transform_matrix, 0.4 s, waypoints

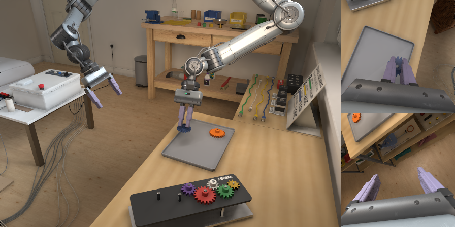R 411 15 126, -21 50 -84, 97 1 -24, 94. L 322 334 95, 47 21 -86, 40 -92 0, 17. Base. Camera 980 816 573, -68 -56 -47, -65 76 2
right matrix: 0.110 0.971 -0.212 0.411 0.867 0.010 0.499 0.015 0.487 -0.239 -0.840 0.126; gripper: 0.094
left matrix: 0.785 0.400 0.473 0.322 0.341 -0.917 0.208 0.334 0.517 -0.002 -0.856 0.095; gripper: 0.017
base: 0.000 0.000 0.000

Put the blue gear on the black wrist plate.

left matrix: 0.793 0.392 0.467 0.452 0.335 -0.920 0.202 0.428 0.509 -0.004 -0.861 0.114; gripper: 0.000
